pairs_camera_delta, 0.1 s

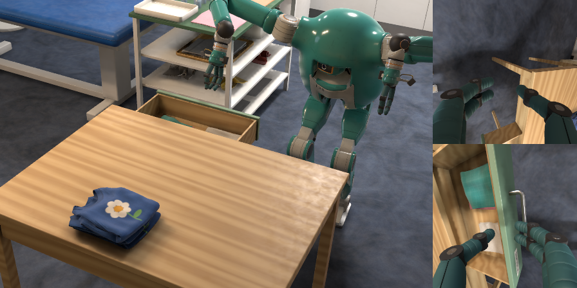R -25 -238 2480, -26 95 18, 47 -4 88, 31, tips 0 -25 145, 12 24 147, -12 23 147. L 581 -120 2130, -21 96 18, -40 8 -91, 35, tips 0 27 145, 12 -26 147, -12 -26 146. Base. Camera 1978, 2 -84 -55

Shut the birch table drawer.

R: position x=+8 y=+8 z=+26 rotation rx=-0.9 ry=-3.7 rz=-1.7 grip=-1 thumb thumb_x=+0 thumb_y=-1 thumb_z=+0 index index_x=+0 index_y=+0 index_z=+0 middle middle_x=+0 middle_y=+0 middle_z=+0 | L: position x=+0 y=+0 z=+0 grip=-1 thumb thumb_x=+0 thumb_y=+0 thumb_z=+0 index index_x=+0 index_y=+1 index_z=+0 middle middle_x=+0 middle_y=+0 middle_z=+0 | base forward=+0 left=+0 turn_left=+0.0
